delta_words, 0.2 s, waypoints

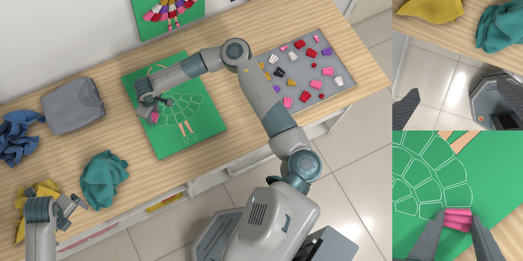R -196 1642 655, 0 100 0, -43 0 -90, 43. L -414 1375 185, 0 100 0, 59 0 81, 128. Base. Camera 2479, -1 94 34, 100 1 0

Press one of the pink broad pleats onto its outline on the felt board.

R near 1 tipaway 0 open 15 L right 0 B500500500
